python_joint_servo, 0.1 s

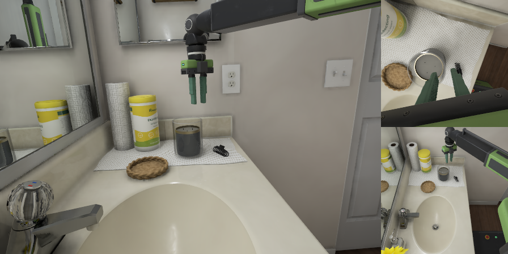R joints -41 231 0 -90 14, 617 491 1011, 0 0 -100, 45 -89 0, 30. Torso joints 767. Camera -162 556 1111, 97 -4 -25, -5 -100 -5
arm.servo_j([-0.712, 0.231, 0.004, -1.573, 0.249])
arm.gripper.move(0.030)
torso.move(0.767)

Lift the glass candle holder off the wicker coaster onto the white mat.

finish()
